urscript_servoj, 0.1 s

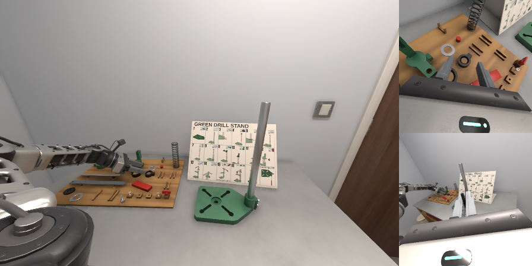R joints 86 82 -68 117 -18 37 -60, 416 -169 368, 34 94 -3, 94 -34 0, 4. L joints 70 109 -101 72 -10 49 -95, 320 651 65, 77 -22 -60, -28 -96 0, 54. Torso joints 357. Base. Head 43 20. Camera 108 63 451, 69 64 -34, 68 -73 0
servoj([1.4933, 1.4226, -1.1833, 2.0481, -0.3125, 0.6532, -1.0497]) # right
rq_move(245) # right
servoj([1.2190, 1.8975, -1.7661, 1.2582, -0.1826, 0.8575, -1.6539]) # left
rq_move(131) # left
set_torso([0.357])
set_base([0.000, 0.000, 0.0000])
set_head([0.7465, 0.3513])

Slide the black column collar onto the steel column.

rq_move(254) # right
servoj([1.2247, 1.8852, -1.7803, 1.2543, -0.1735, 0.8481, -1.6628]) # left
set_head([0.7436, 0.3519])
